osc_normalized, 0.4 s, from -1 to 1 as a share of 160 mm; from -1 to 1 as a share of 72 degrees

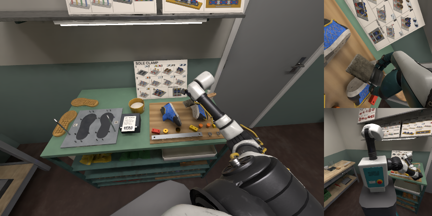R 455 -516 160, -16 -24 -96, 96 -26 -10, 45, tips 15 16 124, 24 76 125, 7 76 126, -10 43 56, -22 41 51. Base. Head -30 45. Camera 65 -46 670, 61 -35 -71, -50 -87 0

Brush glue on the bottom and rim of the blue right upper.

[-0.218, -0.409, -0.097, 0.034, 0.198, 0.242, 0.38, 0.000, 0.000, 0.000, 0.000, 0.000, 0.000, 0.000, 0.000, 0.000, 0.000, 0.000, 0.000, 0.000, 0.000, 0.000, 0.000, 0.000, 0.000, 0.000, 0.000]
